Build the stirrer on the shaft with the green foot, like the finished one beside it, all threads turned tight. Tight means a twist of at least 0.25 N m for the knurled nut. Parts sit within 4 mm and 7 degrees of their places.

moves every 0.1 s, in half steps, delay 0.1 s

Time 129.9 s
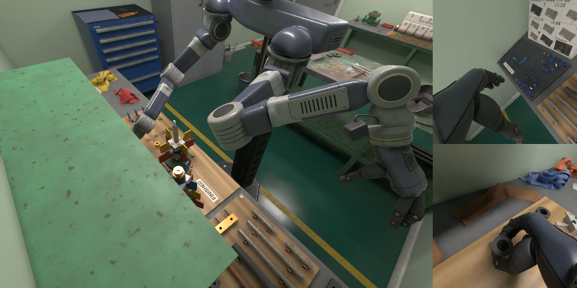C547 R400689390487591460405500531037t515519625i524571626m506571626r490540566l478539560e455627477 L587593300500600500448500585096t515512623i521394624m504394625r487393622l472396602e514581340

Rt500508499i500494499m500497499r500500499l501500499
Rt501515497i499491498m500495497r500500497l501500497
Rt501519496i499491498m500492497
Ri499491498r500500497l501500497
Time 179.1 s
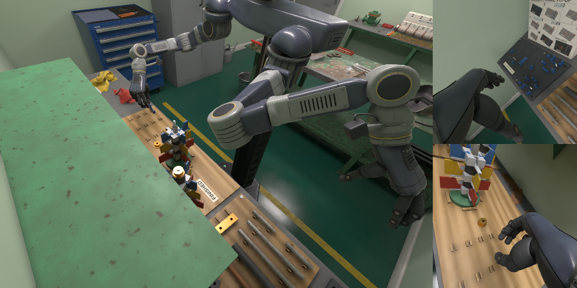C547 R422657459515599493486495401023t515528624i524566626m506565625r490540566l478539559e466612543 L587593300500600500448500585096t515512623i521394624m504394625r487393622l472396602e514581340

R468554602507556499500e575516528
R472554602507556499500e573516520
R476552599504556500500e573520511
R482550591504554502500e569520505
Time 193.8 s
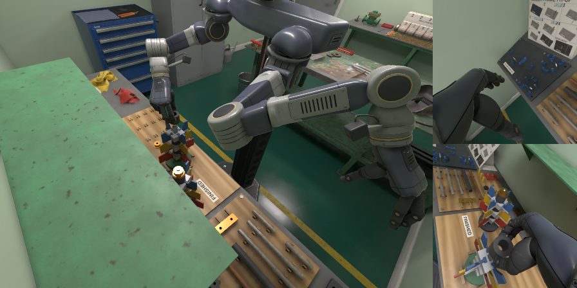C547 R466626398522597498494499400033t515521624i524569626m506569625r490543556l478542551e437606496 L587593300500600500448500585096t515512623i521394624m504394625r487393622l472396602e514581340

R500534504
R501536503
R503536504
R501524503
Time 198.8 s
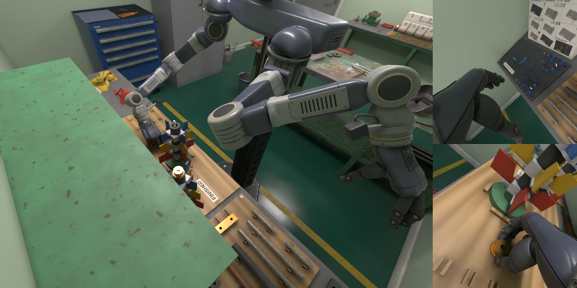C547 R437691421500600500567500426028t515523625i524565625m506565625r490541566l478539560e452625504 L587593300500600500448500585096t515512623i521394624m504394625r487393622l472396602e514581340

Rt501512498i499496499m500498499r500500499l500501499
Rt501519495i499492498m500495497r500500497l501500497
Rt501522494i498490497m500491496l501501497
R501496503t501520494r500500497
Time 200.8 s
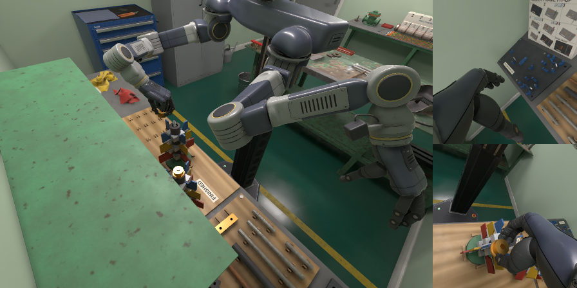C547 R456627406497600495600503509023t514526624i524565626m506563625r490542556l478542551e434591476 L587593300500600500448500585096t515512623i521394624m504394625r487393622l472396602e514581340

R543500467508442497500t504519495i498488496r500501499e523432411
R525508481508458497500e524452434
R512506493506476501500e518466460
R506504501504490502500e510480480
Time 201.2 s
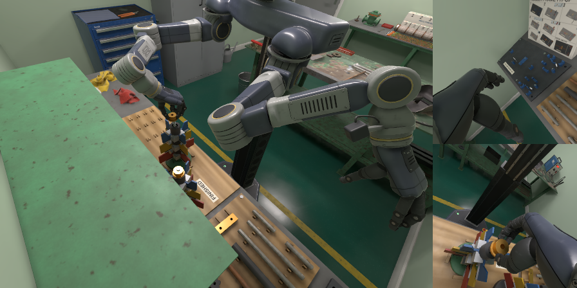C547 R466625399500600499587501548023t514526624i525564626m506563625r490543556l478542551e438577459 L587593300500600500448500585096t515512623i521394624m504394625r487393622l472396602e514581340

R502500505500496500500
hold
hold
hold
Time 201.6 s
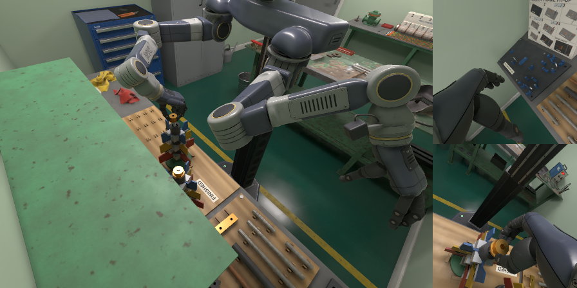C547 R467626399500600500585500553023t514526624i525564626m506562625r490543556l478542551e439575456 L587593300500600500448500585096t515512623i521394624m504394625r487393622l472396602e514581340

hold
hold
R502500505
hold
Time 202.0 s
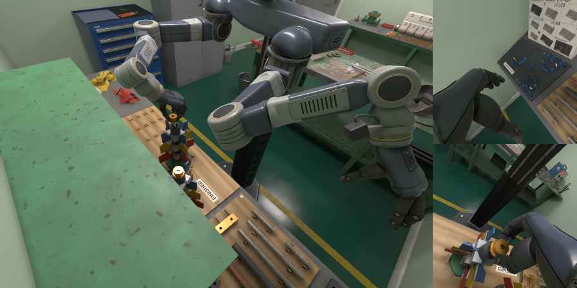C547 R467626399500600500585500553023t514526624i525564626m506562625r490543556l478542551e439575456 L587593300500600500448500585096t515512623i521394624m504394625r487393622l472396602e514581340

hold
hold
R504500502504500500500
R506504501507500499500
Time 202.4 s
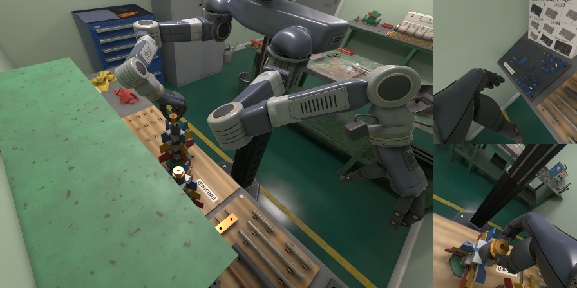C547 R467626399500600500585500553023t514526624i525564626m506562625r490543556l478542551e439575457 L587593300500600500448500585096t515512623i521394624m504394625r487393622l472396602e514581340

R505506503506500501500
R503508504
R500508504t505520495i497488496m500493498
R500506504
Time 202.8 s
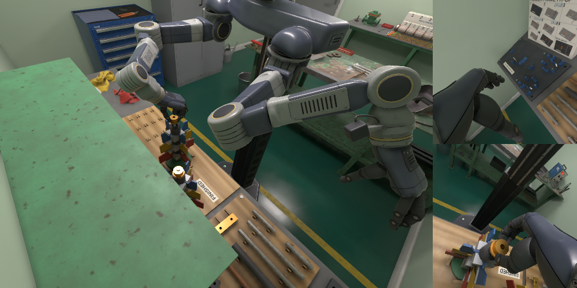C547 R467627399500600504585498553023t514526624i525564626m506562625r490543556l478542551e440576454 L587593300500600500448500585096t515512623i521394624m504394625r487393622l472396602e514581340

hold
hold
hold
R501504503t503524492i498485494m499492496
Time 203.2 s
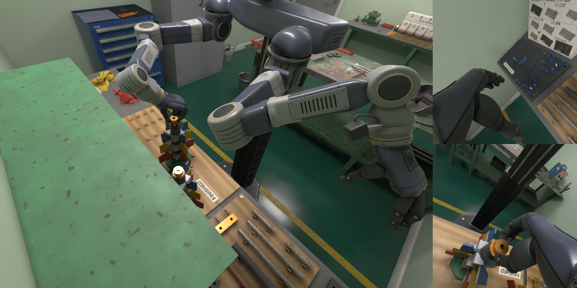C547 R467628399500600504585498553023t516526625i523565626m507562625r490543556l478542551e440576454 L587593300500600500448500585096t515512623i521394624m504394625r487393622l472396602e514581340

R501510503t503525492m499491496
R501512503
R501512503t503525492
R502510505
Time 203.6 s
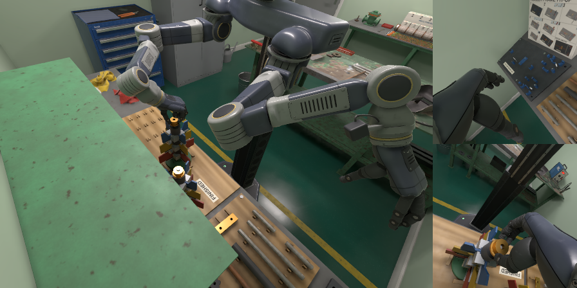C547 R467630399500600504585498553022t515526624i524564625m506562625r490543556l478542551e440578454 L587593300500600500448500585096t515512623i521394624m504394625r487393622l472396602e514581340

R502506505498504499500
R501502503498518499500
R499500502500538500500e486502529
R499500502500566500500
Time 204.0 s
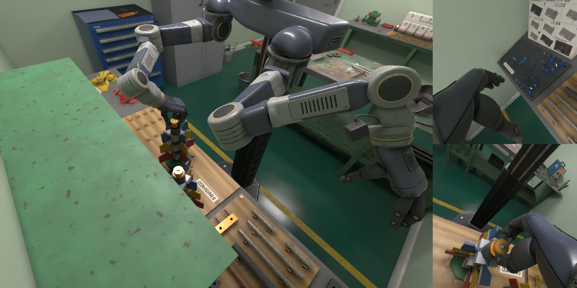C547 R467632399500600503588498548022t515526624i524564625m506562625r490543556l478542551e440579456 L587593300500600500448500585096t515512623i521394624m504394625r487393622l472396602e514581340

R499502502500592500500e468516584
R498502504500604500500
R498500504500606500500e475508606
R498500504500604500500e482494600
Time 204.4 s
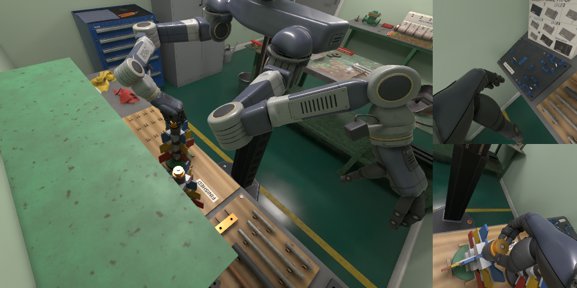C547 R467632398502600503599499488022t514526624i524564625m506562625r490543556l478542551e433581472 L587593300500600500448500585096t515512623i521394624m504394625r487393622l472396602e514581340

R498500504500604500500
R500500504499596502500e494464575
R500500504497588501500e499428553
R500500504498578499500
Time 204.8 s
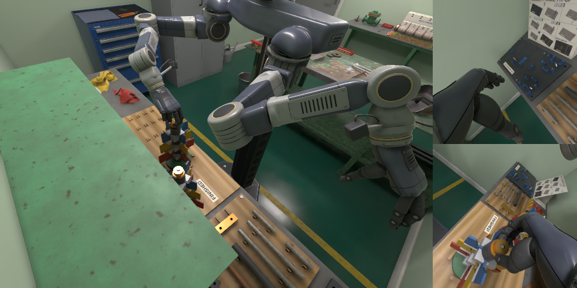C547 R467632398503600501564499423022t514526624i524564625m506562625r490543556l478542551e430577492 L587593300500600500448500585096t515512623i521394624m504394625r487393622l472396602e514581340

R500500504500566500500e507414508
R500500504500558500500
R500500504500554500500e517420475
R502500505501554498500
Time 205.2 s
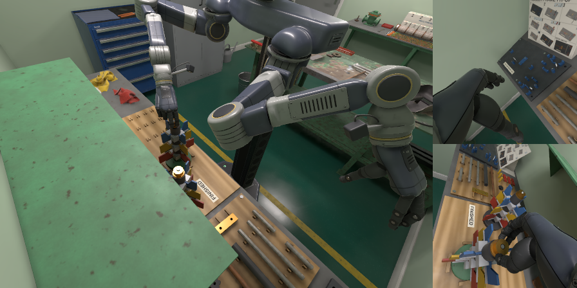C547 R466632399502600499518498402022t514526624i524564625m506562625r490543556l478542551e432559495 L587593300500600500448500585096t515512623i521394624m504394625r487393622l472396602e514581340

R502500505501556498500
R502500505500560500500e499504470
R503500504500564500500
R503500504500578500500e500520436
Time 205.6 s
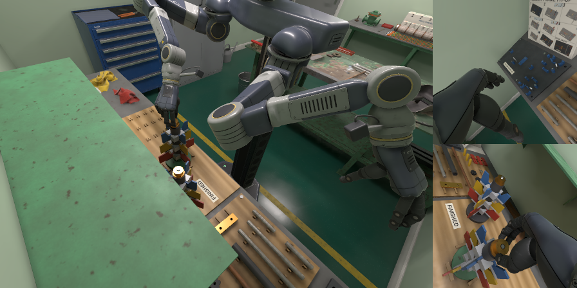C547 R466632399502600498477498403022t514526624i524564625m506562625r490543556l478542551e433552489 L587593300500600500448500585096t515512623i521394624m504394625r487393622l472396602e514581340

R503500504500596500500e507520408
R503500504500604500500e519520389
R503500504500600500500
R503500504500576500500e523518422
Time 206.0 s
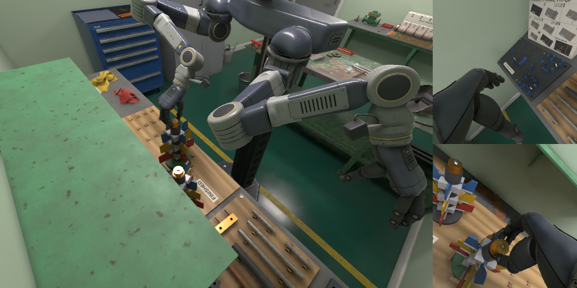C547 R466632399500600496423498437022t513526624i524564625m506562625r490543556l478542551e435556472 L587593300501600500448500585096t515512623i521394624m504394625r487393622l472396602e514581340

R503498504500550500500
R503498504500526500500
hold
hold
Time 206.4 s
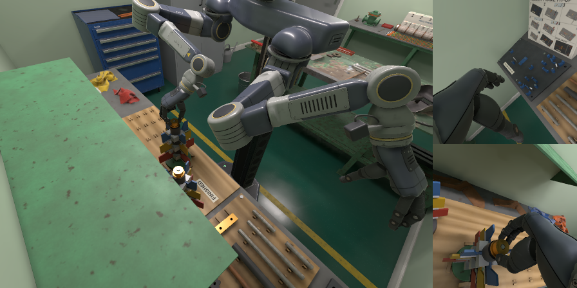C547 R466632399498600496404497472022t513526624i524564625m506562625r490543556l478542551e439559460 L587593300500600500448500585096t515512623i521394624m504394625r487393622l472396602e514581340

hold
Rt505518495i498488496m500493497
R503500504501496498500t502506499i499496499m500498499
R502500501501480498500t500499500i500501500m500501500
R502500501503460499500t500498500i500502500m500502500e487488536
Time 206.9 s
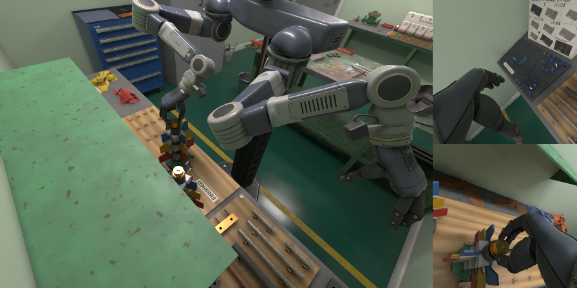C547 R466632399499600497404498472023t513526624i524565625m506563625r490543556l478542551e439559460 L587593300500600500448500585096t515512623i521394624m504394625r487393622l472396602e514581340

R502500501502432501500t500497500i500503500m500503500
R502502501502406501500t500496500i500504500m500504500e474486594
R502502501503396499500t501494500i500506500m501510501r500500503l501498502e480482604
R504502502504398500500t502497500m501511501r500499503l501497503
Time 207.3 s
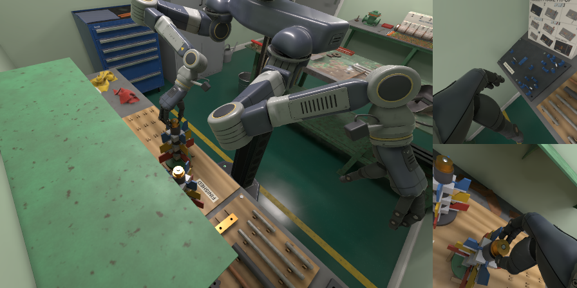C547 R466632399500600498428499430029t513523624i524568625m505565624r490543556l478542551e435556473 L587593300500600500448500585096t515512623i521394624m504394625r487393622l472396602e514581340

R502500501502414501500m501506500r500498507l500498505e500474564
R502498501498432499500t501501500m500501500r500499503e507464539
R501498503498442499500r500500502l500500503
R501498503500444500500m500499500r500500502
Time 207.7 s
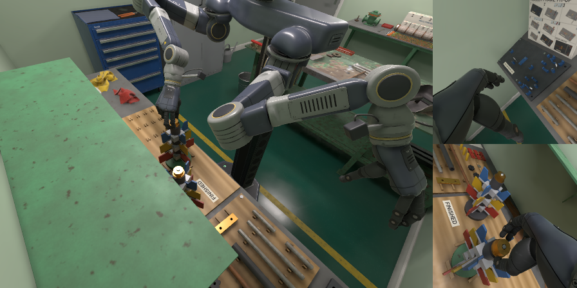C547 R467633399500600501485501401039t515520624i524573625m506575625r490541562l478539556e434550487 L587593300500600500448500585096t515512623i521394624m504394625r487393622l472396602e514581340

R499498502500446500500l501500502e495516515
R500500500498446499500r500500502
R501500503498446499500r500500502l501500502e482572514
R503500504500442500500r500500502
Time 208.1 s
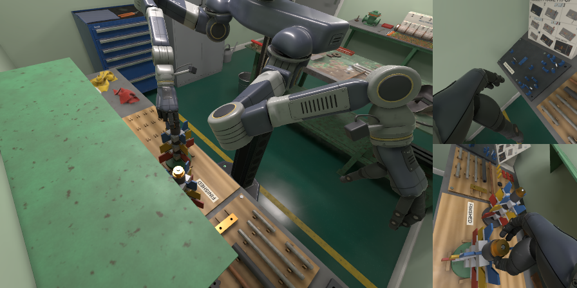C547 R467632398500600500525500403038t515520624i524573625m506574625r490541563l479539558e433553491 L587593300500600500448500585096t515512623i521394624m504394625r487393622l472396602e514581340

R505498504499430502500l500500501
R505498504500418500500r500499501e493580474
R503500504500408500500
R504500502500398500500e506540419
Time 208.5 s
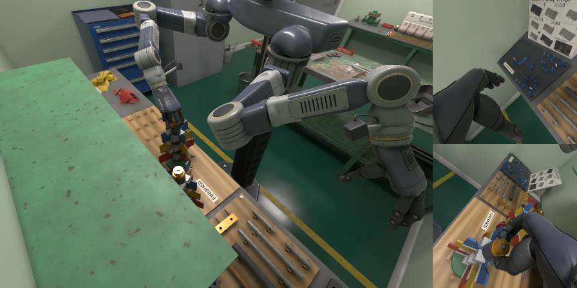C547 R467632399500600500569500427038t515520624i524573625m506574625r490541565l479539560e430571490 L587593300500600500448500585096t515512623i521394624m504394625r487393622l472396602e514581340

R503500504500392500500
R503498504499392502500e522506397
R503500504499392502500
R500500504501394503500e538488400
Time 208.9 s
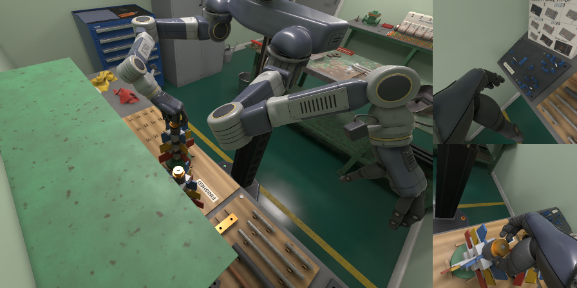C547 R467632399501600500600499497038t515520624i524573625m506574625r490540566l479539560e433577472 L587593300501600500448500585096t515512623i521394624m504394625r487393622l472396602e514581340

R499498506501412503500
R500498504501440503500
R500500504499468502500
R500498504500488500500
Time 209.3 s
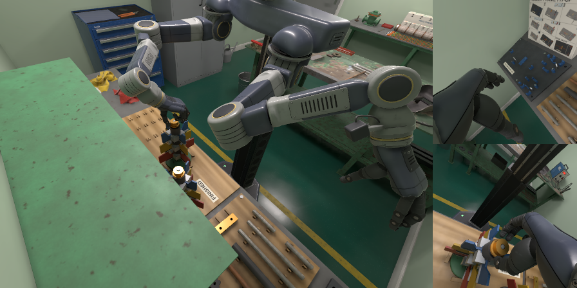C547 R467632399500600500584500554038t515520624i524573625m506574625r490540566l479539560e440576455 L587593300500600500448500585096t515512623i521394624m504394625r487393622l472396602e514581340

hold
hold
R501500503499500502500
hold
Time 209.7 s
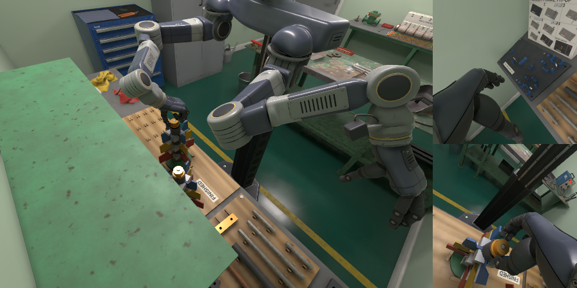C547 R467632399501600500579499561038t515520624i524573625m506574625r490540566l479539560e441576454 L587593300501600500448500585096t515512623i521394624m504394625r487393622l472396602e514581341

Re502516496
Re502528501
Rt500505500i500496500m500495500
hold
